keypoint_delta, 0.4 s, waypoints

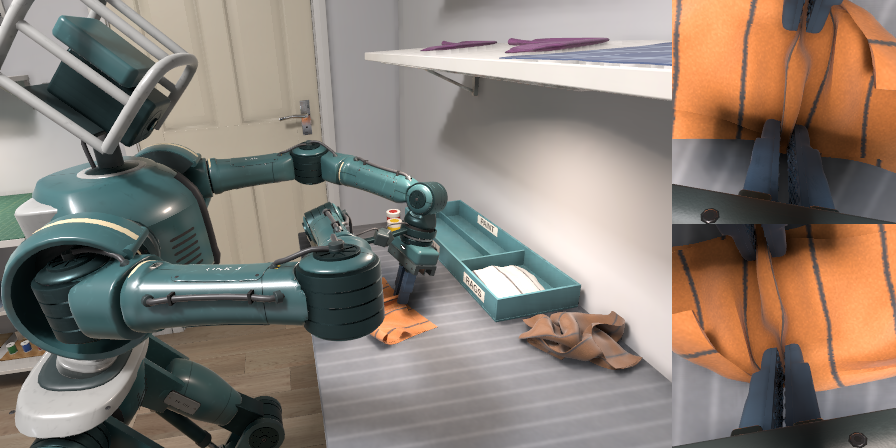R 17 482 714, 28 95 16, 43 2 -90, 4. L 98 483 749, -26 96 -9, -33 0 94, 8. Base. Camera 498, -3 39 92, 100 7 0

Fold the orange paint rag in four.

R500503499501500494497500503 L500502500501500493498500501
